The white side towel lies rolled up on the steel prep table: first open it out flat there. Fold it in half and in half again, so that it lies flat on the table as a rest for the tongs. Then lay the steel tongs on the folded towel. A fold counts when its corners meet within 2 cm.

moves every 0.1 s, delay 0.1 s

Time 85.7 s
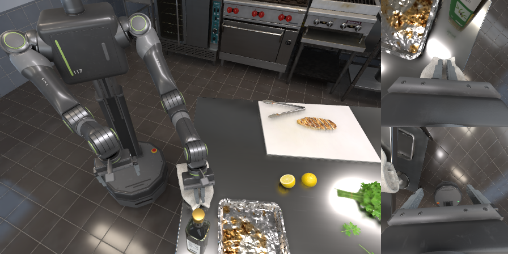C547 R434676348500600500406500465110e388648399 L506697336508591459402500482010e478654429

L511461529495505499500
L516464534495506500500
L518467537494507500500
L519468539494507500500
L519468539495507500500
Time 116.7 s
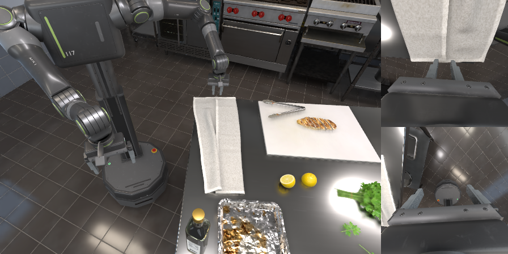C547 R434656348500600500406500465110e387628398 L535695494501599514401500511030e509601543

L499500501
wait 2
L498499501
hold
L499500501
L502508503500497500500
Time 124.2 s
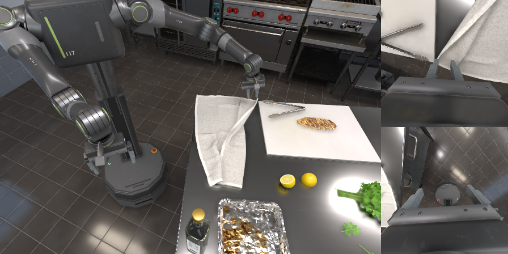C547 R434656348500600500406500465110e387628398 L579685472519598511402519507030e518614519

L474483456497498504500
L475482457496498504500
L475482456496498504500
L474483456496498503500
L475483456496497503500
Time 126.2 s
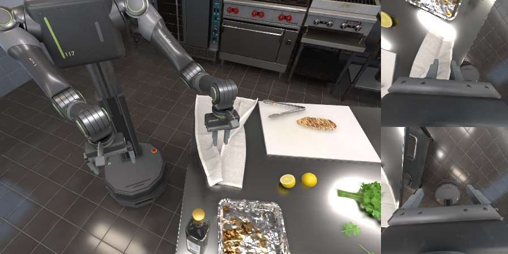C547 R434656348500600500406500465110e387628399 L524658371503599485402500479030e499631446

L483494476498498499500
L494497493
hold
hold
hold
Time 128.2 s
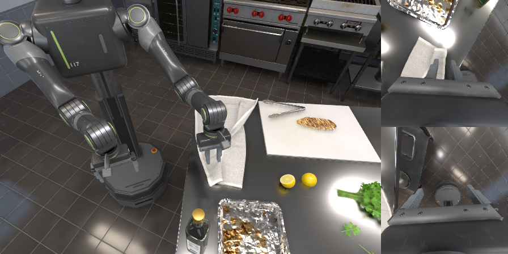C547 R434671348500600500406500465110e387641399 L519672362504598483403500476030e493642437

R498519501e500517497 L499518501e500518497
R498519501e500517497 L499519501e500518497
R498519501e500517497 L499519501e499518497
R498518501e500517497 L498518501e499518497
R498519501e500517497 L498518501e499518497
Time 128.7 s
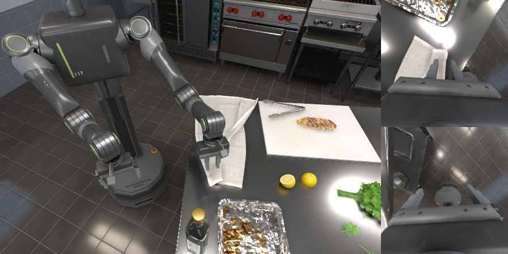C547 R434682348500600500406500465110e387652399 L519683363504598483403500476030e493653437

R498519501e500517497 L498518501e499518497
R499519501e500517497 L499518501e500518497
R499518501e500517496 L499518501e500518497
R499515501e500516496 L499515501e500517496
R498510501e500513496 L498510501e500513496
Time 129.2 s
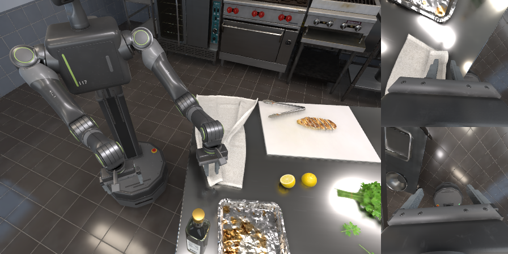C547 R434693348500600500406500465110e387663399 L519694363504598483403500476030e493665437

R498504501
hold
L499499501
hold
hold
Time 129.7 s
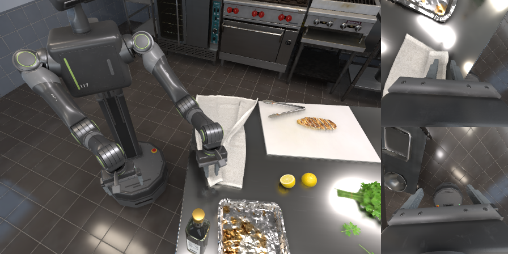C547 R434695348500600500406500465110e388667399 L519696363504598483403500476030e493668437

L497506500503498494493
L495511499507496489500
L493512499508495487500
L495511499507496488500
L497513500505498492500
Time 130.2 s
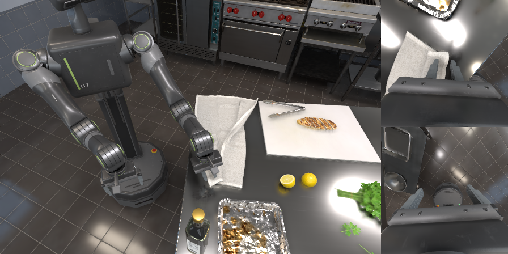C547 R434695348500600500406500465110e388667399 L517701362520598493406517472024e486671433

L499513500
L501514501
L501513500
L499507500
hold
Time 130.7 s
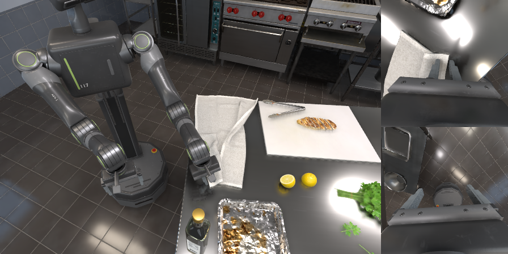C547 R434695349500600500406500465110e388667399 L518708361525597496407523471023e482672431

L498500501
L499501501500500500477
hold
hold
hold
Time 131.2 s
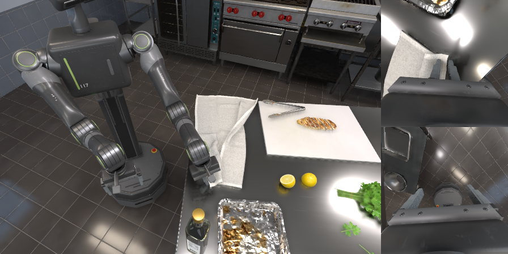C547 R434695348500600500406500465110e388667399 L518708361525597496407523471011e482672431

L498500501
hold
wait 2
L489490499499505502500
L477481497498510503500
L465484495498514502500
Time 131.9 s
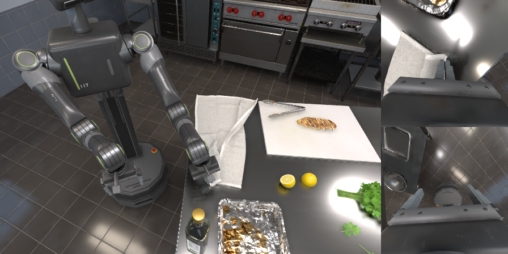C547 R434695348500600500406500465110e388667399 L516707361524597495406522474002e482673432

L456493494498516500500
L454502493498515500500
L460508494499512500500
L476506496499507500500
hold
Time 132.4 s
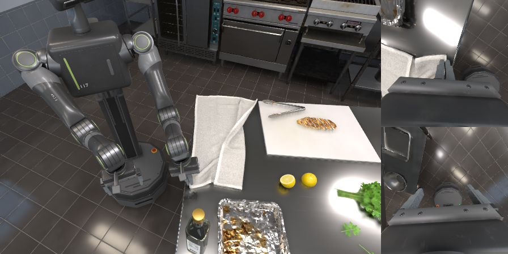C547 R434695348500600500406500465110e388667399 L495705357520597486402520499002e469679431

hold
hold
hold
hold
L492501498
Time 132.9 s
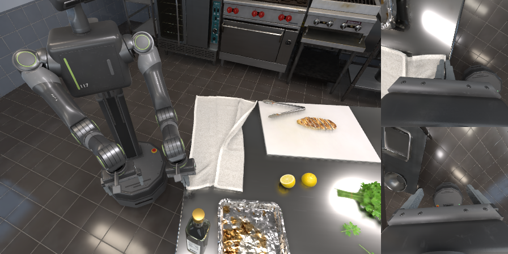C547 R434695348500600500406500465110e388667399 L493706357520597485402520500002e468680432

L487504496500500500528
L490503497
hold
hold
hold
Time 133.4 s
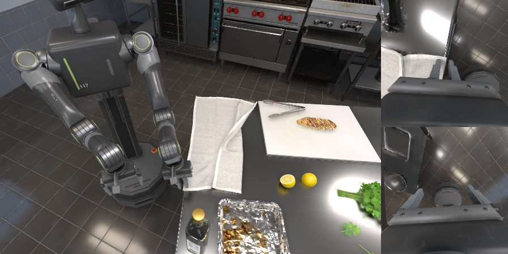C547 R434695348500600500406500465110e388667399 L490707355519597485402520500027e465680431

hold
L500496502
L502483504
L507471505500501500500
L522475506499503503500
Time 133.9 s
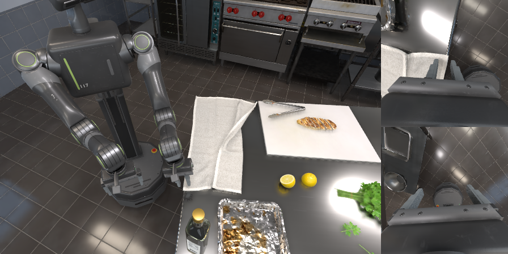C547 R434695348500600500406500465110e388667399 L491702356519597485402520501030e467680431

L537485507499506507500
L546492507498507509500
L549496506498507509500
L548497506498507509500
L543496505498506508500
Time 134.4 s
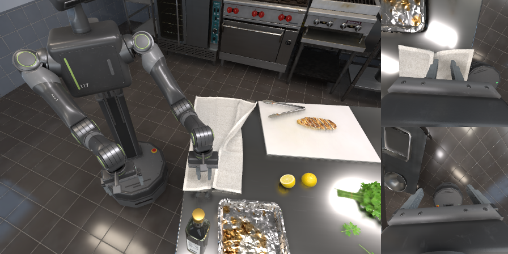C547 R434695348500600500406500465110e388667399 L514696359504598481401506512030e488671434

L526497504498504505500
L507498502
hold
hold
L498509497498501499497
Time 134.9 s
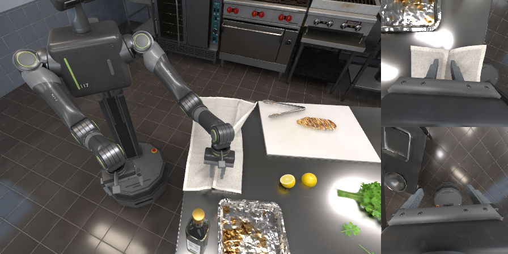C547 R434695348500600500406500465110e387667399 L523696360496598479401500517030e497664436

L497518493497502500500
L497518495498502500500
L497514498
L497512500
L498511500
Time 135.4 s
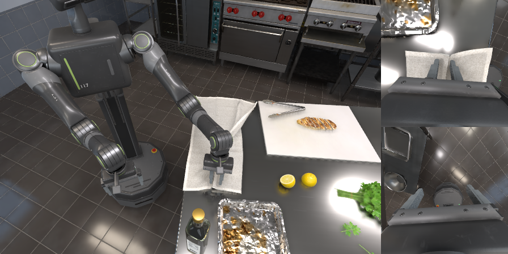C547 R434695348500600500406500465110e387667399 L523704358496597477402501519027e495666436

L499506501
L499501501
hold
L498498501500500500490
L498498501500500500490
L499498501500500500490
L499499501
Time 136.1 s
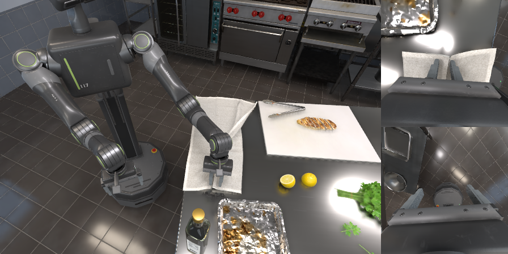C547 R434695348500600500406500465110e387667399 L523707358496597477402501519027e494667437

L499499501500500500491
L498499501500500500491
L498498501500500500491
hold
hold
hold
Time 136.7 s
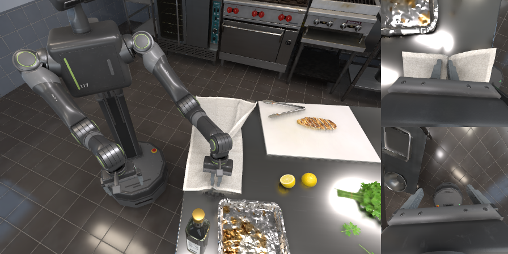C547 R434695348500600500406500465110e387667399 L523707358496597477402500519008e494667436

L499499501500500500495
hold
hold
hold
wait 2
L507482499497498497500
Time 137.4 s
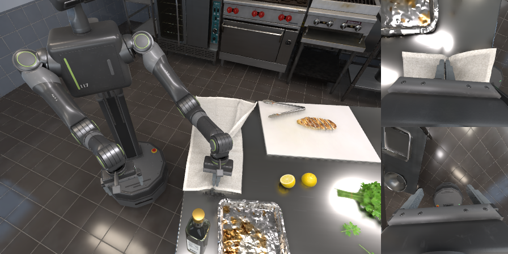C547 R434695348500600500406500465110e387667399 L523707358495597477402500519003e495667436

L516466497495497494500
L525461497494495493500
L532464496493493492500
L539467494492492491500
L542472494491492490500
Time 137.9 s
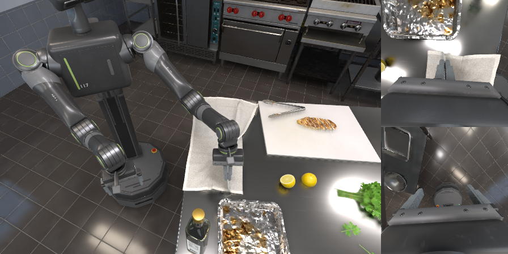C547 R434695348500600500406500465110e387667399 L536690355509594467401513510003e500661437

L544485494490491489500
L545499494490490489500
L544510494490490489500
L542516494489491488500
L535522495490492488500
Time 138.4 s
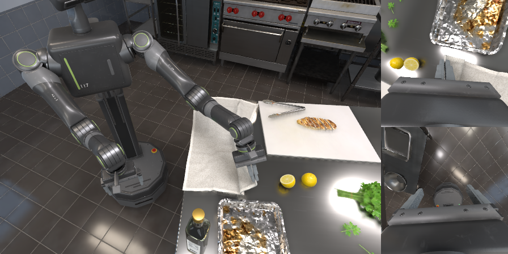C547 R434695348500600500406500465110e387667399 L562688351533583455406532489002e504656438

L529527497491493489500
L525530498490495489500
L521529499490496489500
L511519501494497493500
hold
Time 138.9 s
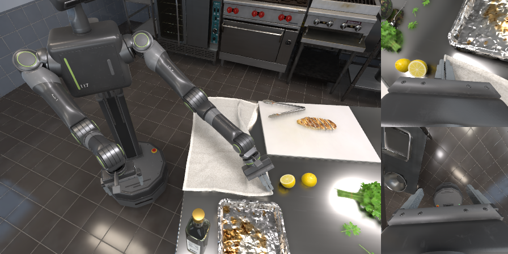C547 R434695348500600500406500465110e387667399 L578703349553566446415546472002e502657436

L496499502499500499500
hold
L497498502500500500500
hold
hold
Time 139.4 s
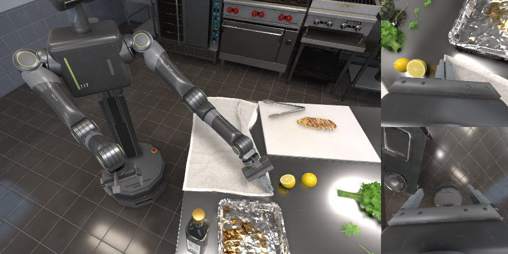C547 R434695348500600500406500465110e387667399 L578704349554564445416546472002e502657436

L497498503
hold
L497498503500500500528
hold
hold
hold
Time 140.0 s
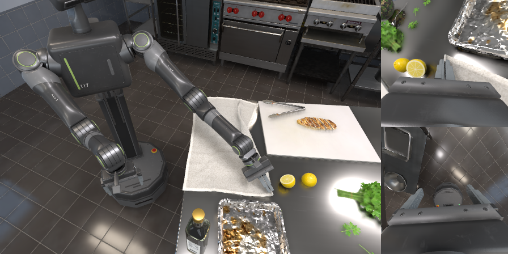C547 R434695348500600500406500465110e387667399 L578704349553565446416546472002e502657436

hold
hold
hold
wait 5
L497497504
L496496504
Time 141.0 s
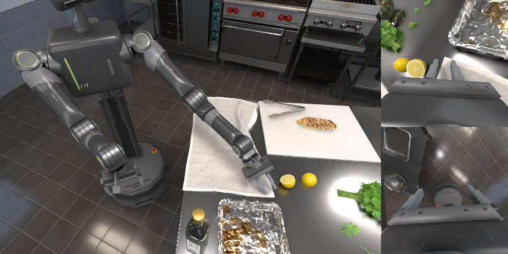C547 R434695348500600500406500465110e387667399 L578704349554565446416546472030e502657436

hold
hold
hold
L493485509499499504500
L489472518499499509500
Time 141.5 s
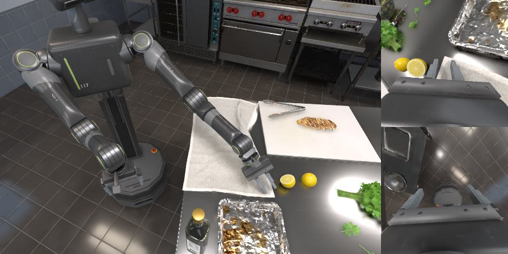C547 R434695348500600500406500465110e387667399 L577703350553565446415545472030e502658437

L490471528500498512500
L494476536501496513500
L498483544502495513500
L502488550503494513500
L505490552503493512500
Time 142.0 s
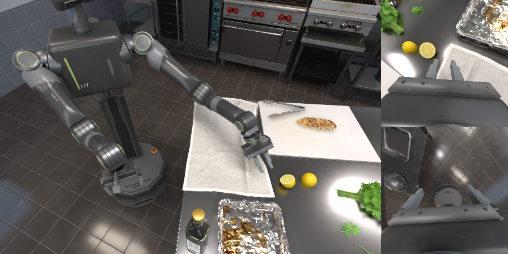C547 R434695349500600500406500465110e387667399 L574691368541576450410526466030e510662454

L505490553503492512500
L504491553503492512500
L504491553503492511500
L505490553503491510500
L505490553504490510500
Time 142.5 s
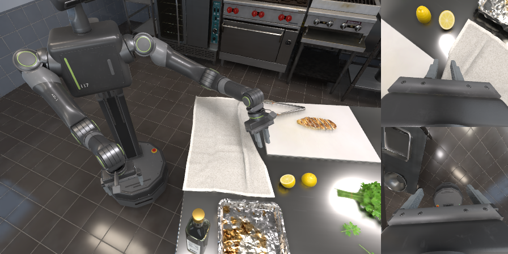C547 R434695348500600500406500465110e387667399 L578686396530586460412509453030e520657476

L505491552504490509500
L505493552504490509500
L504497553504489509500
L503502553505488509500
L503505553505488508500
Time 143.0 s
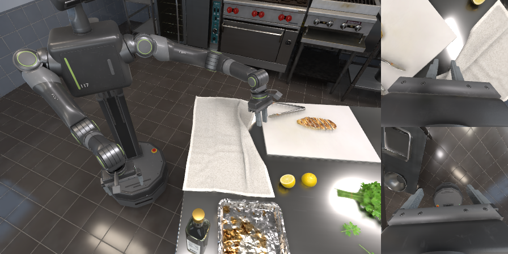C547 R434695348500600500406500465110e387667398 L581684425522594472423499436030e526644498

L504507553505487508500
L504508553505487508500
L503508552505487507500
L503508553505486506500
L503508553505486505500
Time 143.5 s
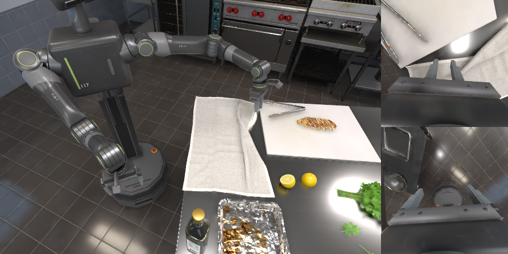C547 R434695348500600500406500465110e387667398 L584689454513598485442495419030e526632514

L502507553504486504500
L502507552504485504500
L503507552504484503500
L502507549504486502500
L500503531503492501500
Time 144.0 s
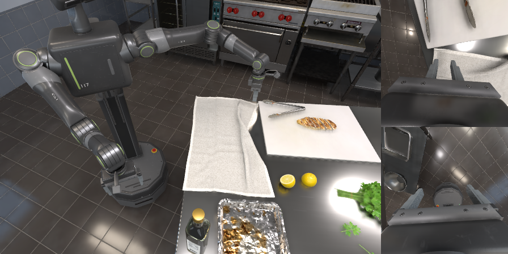C547 R434695348500600500406500465110e387667398 L587694482508600496467499405030e523619524

L498500511501497501500
hold
hold
hold
hold
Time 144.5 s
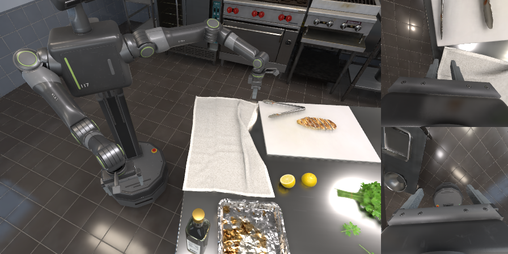C547 R434695348500600500406500465110e387667398 L587695487507600498472500404030e523618525

L499511499500505499500
L501524496500510499500
L500525495500508500500
L499519497500504500500
L498516500
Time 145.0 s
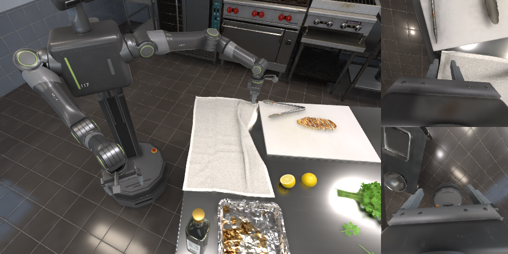C547 R434695348500600500406500465110e387667398 L588704485507600497463500407030e523629524

L498513501
L498507501
hold
hold
L499500501500500500490
L498499501500500500490
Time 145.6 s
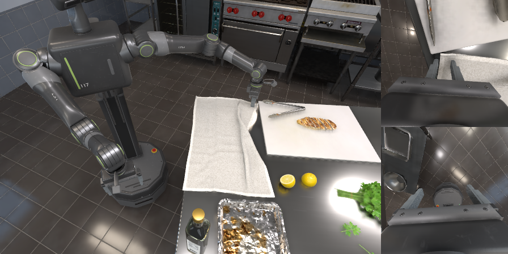C547 R434695348500600500406500465110e387667398 L588709485507600497462500408030e522635522

L498499501500500500490
hold
L499499502500500500490
L499499502500500499490
L498499501500500499490
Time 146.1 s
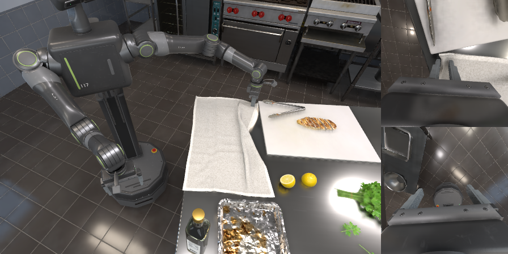C547 R434695348500600500406500465110e387667398 L588709485506600497462500408021e522636522

L498499501
hold
L498499501500500500494
L498499501500500500495
L498499501500500500495
L498499501500500500495
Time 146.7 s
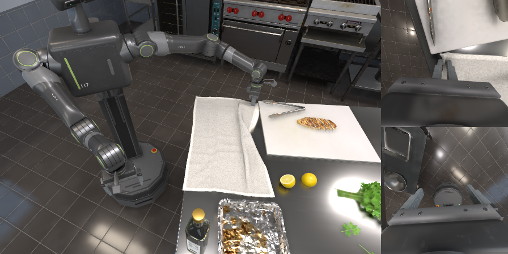C547 R434695348500600500406500465110e387667398 L588709485507600497462500408011e522635522

hold
hold
hold
hold
L498500501500500500490
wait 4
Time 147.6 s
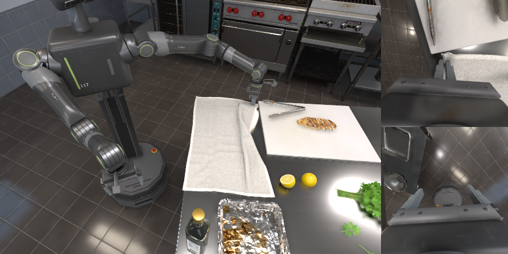C547 R434695348500600500406500465110e387667398 L588709485506600497462500408005e522635522

hold
L499500501
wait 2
L502491506500496499500
L506484511500491499500
L507486516500488499500
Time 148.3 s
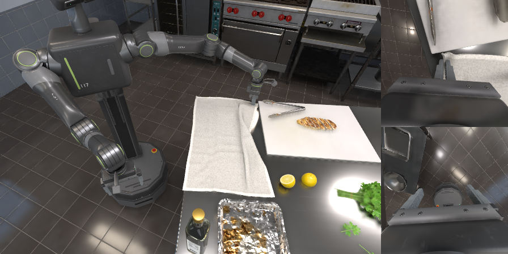C547 R434695348500600500406500465110e387667398 L588707486507600498464500407004e522634522

L507491519500487499500
L508495520500487500500
L508498519500487500500
L504499512500491499500
L499499505
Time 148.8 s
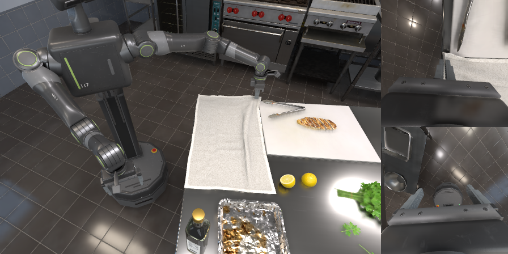C547 R434695348500600500406500465110e387667398 L594704495507600499487500401004e523632522

hold
hold
L498498501500500500500
hold
hold
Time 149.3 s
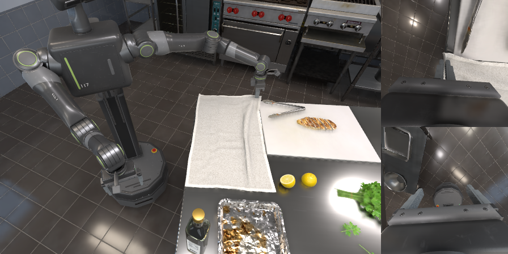C547 R434695348500600500406500465110e387667398 L594704496508600499489500401004e523632522

hold
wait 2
L496504500500500500500
L495508499500501501526
L496506500
hold
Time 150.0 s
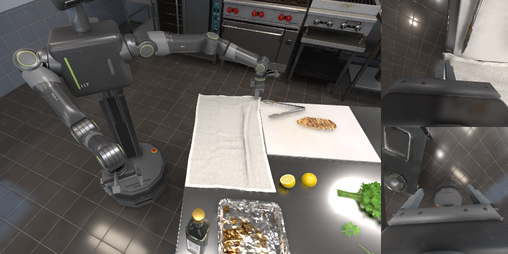C547 R434695348500600500406500465110e387667398 L594706496507600499489500401004e523634522

hold
hold
hold
L498496499
L495482498
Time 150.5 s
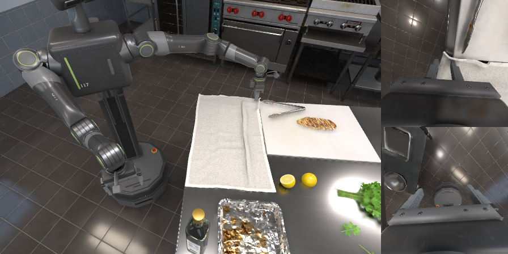C547 R434695349500600500406500465110e387667398 L594707496507600499489500401030e523634521

L490469494500500500530
L480471482504503501500
L472480470508507502540
L468489463509509502540
L467494460508510502540
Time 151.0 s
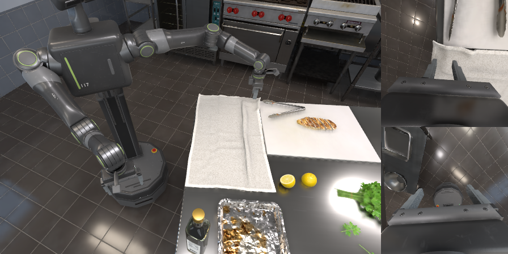C547 R434695349500600500406500465110e387667398 L586696488505600505483506402045e523623523

L466496460504509501530
L465497461500508499500
L463498462498508498500
L462499461498508498500
L462499460498508498500
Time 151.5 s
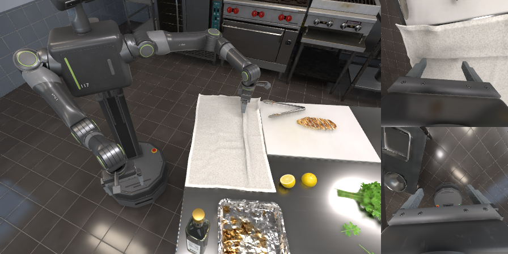C547 R434695348500600500406500465110e387667398 L568694465507599511467513406090e524628520

L463499460497508499500
L463499461496508499500
L462500462496508499500
L461500462495507500500
L460500462495507501500
